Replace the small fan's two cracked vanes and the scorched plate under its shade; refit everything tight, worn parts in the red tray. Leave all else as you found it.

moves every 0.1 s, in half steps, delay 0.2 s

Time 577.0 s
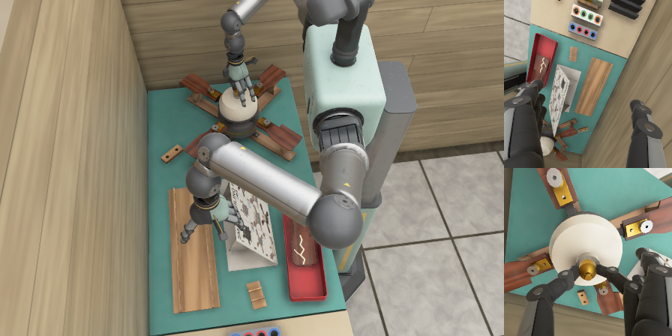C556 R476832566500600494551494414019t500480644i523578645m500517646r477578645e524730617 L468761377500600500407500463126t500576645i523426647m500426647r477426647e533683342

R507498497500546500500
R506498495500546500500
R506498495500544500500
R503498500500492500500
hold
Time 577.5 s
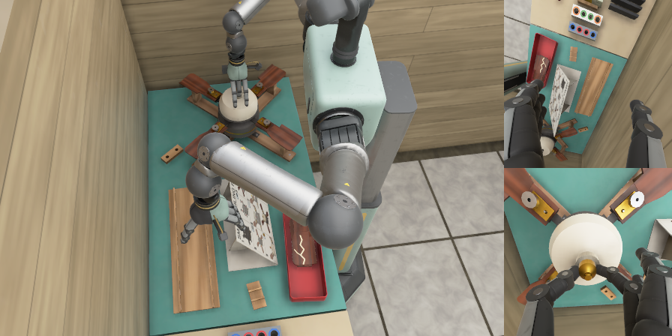C556 R476832566498600494511494401019t500480644i523578645m500517646r477578645e526730617 L468761377500600500407500463126t500576645i523426647m500426647r477426647e533683342

hold
hold
hold
R503498500501518498500t500524489m500465481
R501498498504532495500
R501498498502524497500
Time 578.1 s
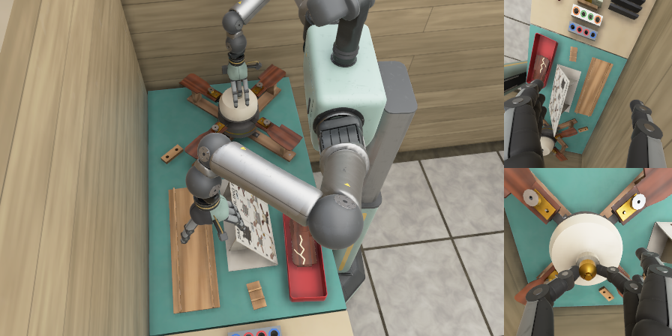C556 R476832566499600494521494402019t500480644i523578645m500517646r477578645e525730617 L468761377500600500407500463126t500576645i523426647m500426647r477426647e533683342

hold
hold
hold
Rt500513495m500481492
R503496500t500499500m500499500
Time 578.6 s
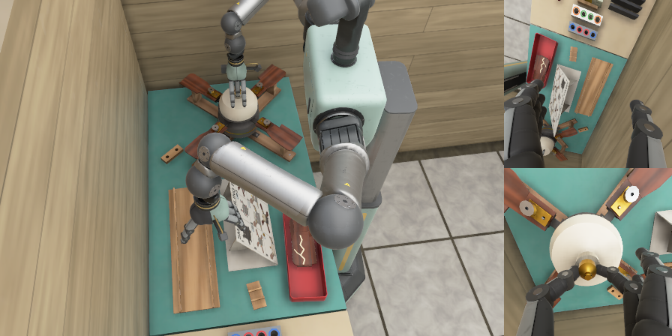C556 R476832566500600495508495400020t500480644i523578645m500518646r477578645e524730617 L468761377500600500407500463126t500576645i523426647m500426647r477426647e533683342

Rm500501500
hold
R503498500t500500499
Rt500499500i500502499m500501500r500502499
Rt500497500i500503499m500503500r500503499
Rt500497500m500504500
Rm500502500
Rt500499500i500510494m500501500r500510494
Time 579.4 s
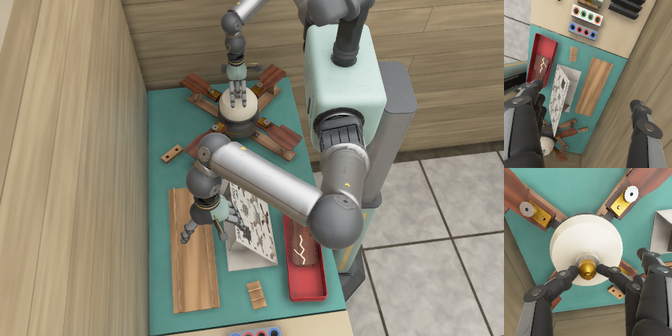C556 R476832566500600495507495400028t500476645i523580644m500522646r477580644e524730617 L468761377500600500407500463126t500576645i523426647m500426647r477426647e533683342

Ri500514492m500501500r500514492
Ri500514492r500513492
Ri500510493r500511492
Ri500508493r500509493
Ri500506495
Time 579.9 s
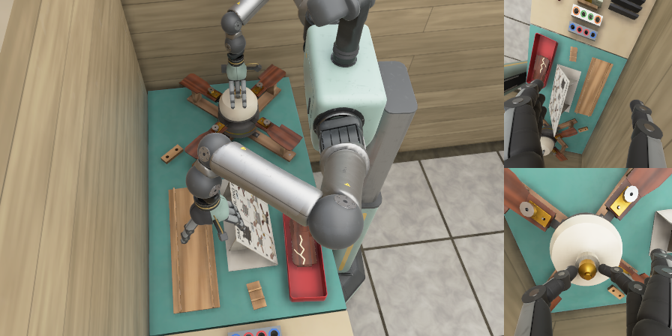C556 R476832566500600495507495400031t500475645i523596635m500524646r477595635e524730617 L468761377500600500407500463126t500576645i523426647m500426647r477426647e533683342

R503496500i500505496r500504497
R503494500r500502498
R503490500
R503486500t500499500
R501480498
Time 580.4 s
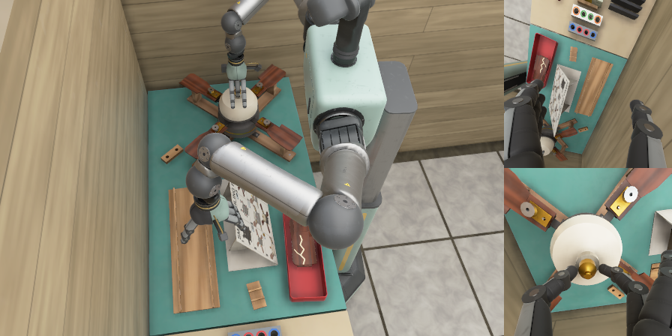C556 R476831566500600495507495400031t500475645i523602629m500524646r477602630e524730617 L468761377500600500407500463126t500576645i523426647m500426647r477426647e533683342

R501476498
R503468500r500503498
R502462501
R503460500r500503497
R503460500
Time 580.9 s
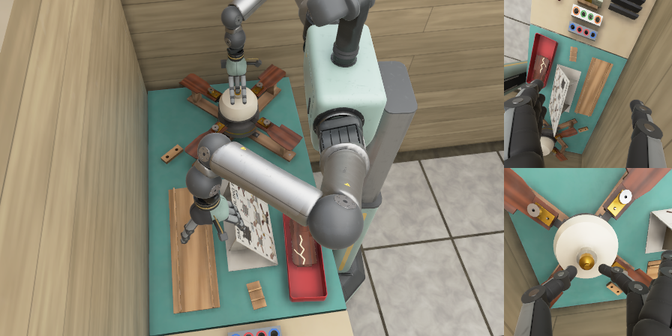C556 R476823566500600495507495400032t500474645i523602629m500524646r477601631e526729617 L468761377500600500407500463126t500576645i523426647m500426647r477426647e533683342

R503462500t500496500m500504500
R500466500t500493500m500508500
R501472498t500490500m500511500
R503478500t500488500m500512500
R503484500t500488500m500512500
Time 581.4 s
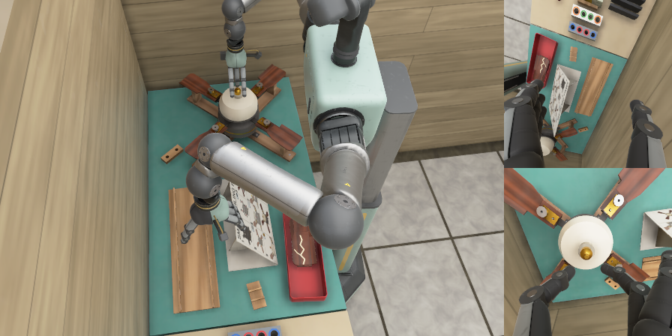C556 R476814566500600495507495400044t500468645i523602629m500531646r477602629e528727618 L468761377500600500407500463126t500576645i523426647m500426647r477426647e533683342

R502488501t500487500m500512500
Rt500489500m500510500
Rt500492500m500507500
hold
hold
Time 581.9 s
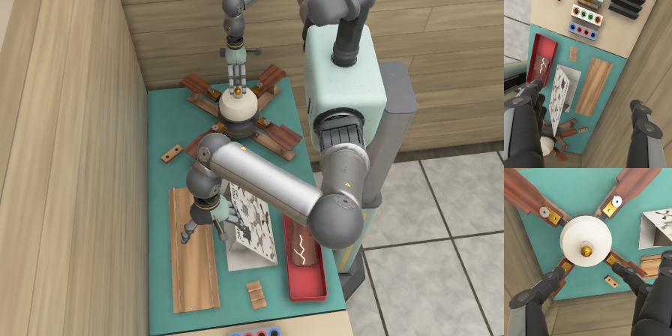C556 R476812566500600495507495400076t500453645i523602629m500546647r477602629e528727618 L468761377500600500407500463126t500576645i523426647m500426647r477426647e533683342

hold
hold
hold
hold
R503498500
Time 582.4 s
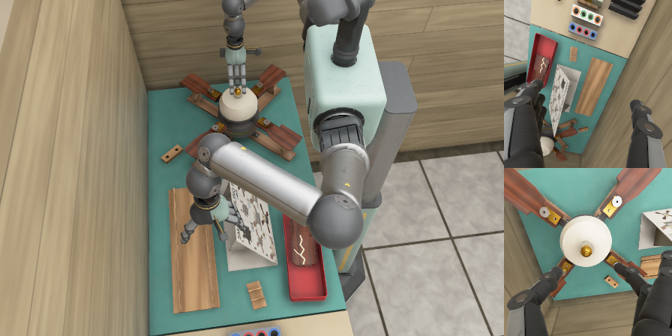C556 R476812566500600495507495400079t500451645i523602629m500548647r477602629e528727618 L468761377500600500407500463126t500576645i523426647m500426647r477426647e533683342

hold
hold
hold
hold
hold
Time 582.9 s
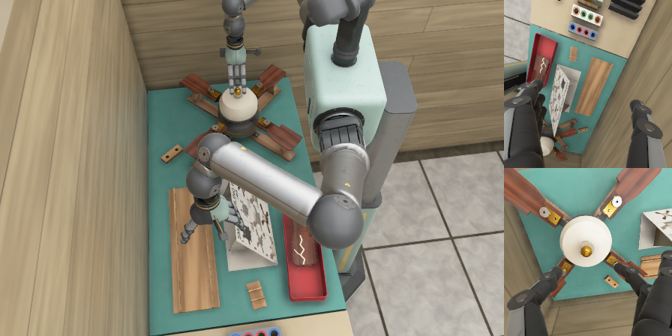C556 R476812566500600495507495400079t500451645i523602629m500548647r477602629e528727618 L468761377500600500407500463126t500576645i523426647m500426647r477426647e533683342

done
